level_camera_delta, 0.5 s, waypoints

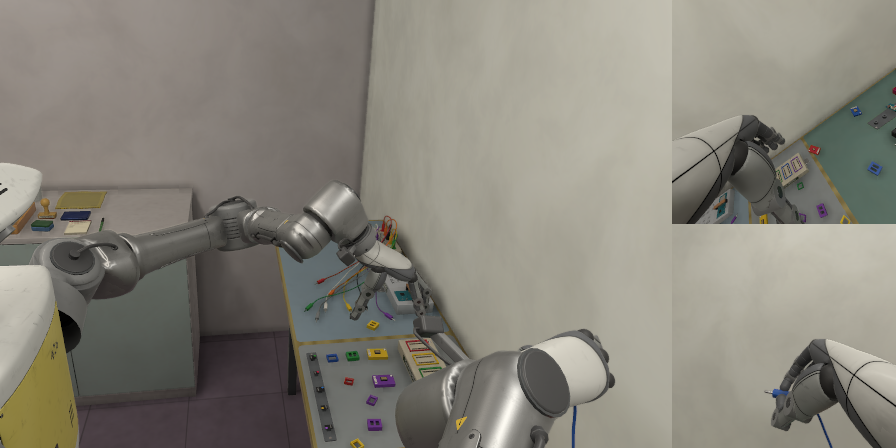R 280 404 509, 37 62 69, 86 -51 0, 0, tips 18 40 122, 19 60 123, 7 49 67, -11 47 59. L 127 566 834, 0 100 0, -99 0 -17, 104, tips 9 10 133, 25 -112 135, 7 -113 135, -11 -113 131. Base. Camera 901, 2 42 91, 100 -5 0

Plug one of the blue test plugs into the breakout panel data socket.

R501408495501502494500t500510496i501491496m500500501r500500501 L500500501 B500500500
